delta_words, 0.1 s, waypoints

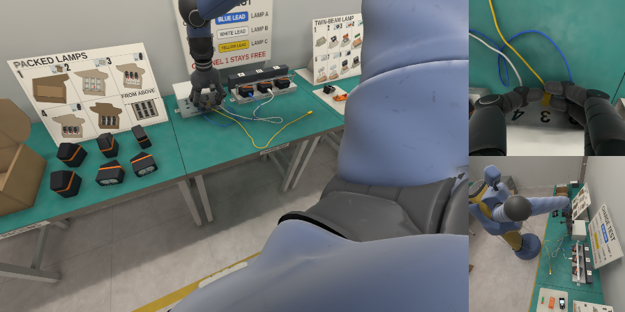R -109 467 667, -1 99 10, -93 3 -36, 4, tips 0 -16 159, 15 5 159, -15 15 160. Base. Camera 517, 0 77 64, 100 0 0

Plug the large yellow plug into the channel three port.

R down 1 away 1 tipaway 0 close 1t500500499i500506500m500500499 B500500500
